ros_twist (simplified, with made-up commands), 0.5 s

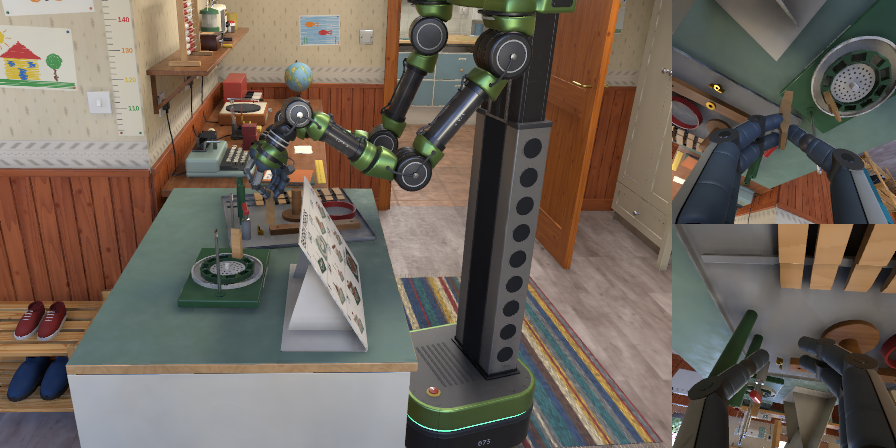R 645 -281 100, 16 46 -87, -98 0 -18, 32, tips 0 -25 145, 12 24 146, -12 24 147. L 695 113 219, 1 -27 -96, 93 36 -9, 3, tips 0 10 144, 12 -9 146, -12 -10 146. Base. Camera 993 1627 790, -28 -87 -39, -95 30 2

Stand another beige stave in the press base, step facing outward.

right_twist: {linear: {x: 0.009, y: -0.138, z: -0.069}, angular: {x: -0.69, y: 0.29, z: -0.16}}
right_gripper: {position: 0.032}
right_thumb: {thumb_x: 0.000, thumb_y: 0.000, thumb_z: 0.000}
right_index: {index_x: 0.000, index_y: 0.000, index_z: 0.000}
right_middle: {middle_x: 0.000, middle_y: 0.000, middle_z: 0.000}
left_twist: {linear: {x: 0.106, y: 0.042, z: -0.112}, angular: {x: 0.03, y: -0.01, z: -0.04}}
left_gripper: {position: 0.000}
left_thumb: {thumb_x: 0.000, thumb_y: 0.000, thumb_z: 0.000}
left_index: {index_x: 0.000, index_y: 0.000, index_z: 0.000}
left_middle: {middle_x: 0.000, middle_y: 0.000, middle_z: 0.000}
cmd_vel: {linear: {x: 0.000, y: 0.000}, angular: {z: 0.000}}
